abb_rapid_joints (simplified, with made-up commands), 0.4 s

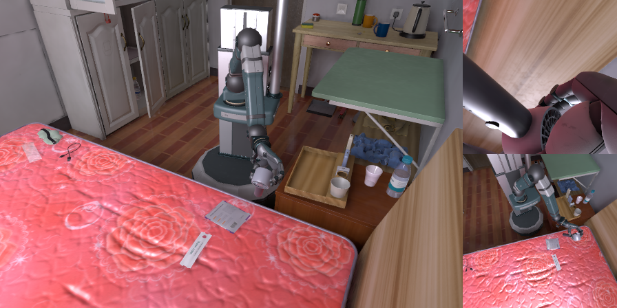R joints -25 36 115 -58 -83, 676 254 251, 97 -20 -13, 21 97 7, 55, tips 15 11 124, 22 81 125, 5 80 125. Torso joints 310. Base. Camera 1474 367 906, -79 -22 -57, -27 96 1
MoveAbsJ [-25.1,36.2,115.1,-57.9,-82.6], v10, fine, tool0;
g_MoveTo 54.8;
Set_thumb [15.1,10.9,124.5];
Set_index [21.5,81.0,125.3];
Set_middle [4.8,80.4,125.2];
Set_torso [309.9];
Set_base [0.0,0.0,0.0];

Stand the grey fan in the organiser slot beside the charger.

MoveAbsJ [-33.9,36.8,116.2,-64.1,-86.9], v300, fine, tool0;
g_MoveTo 39.8;
Set_thumb [14.9,38.9,119.5];
Set_index [21.0,63.4,122.4];
Set_middle [4.2,71.2,123.9];
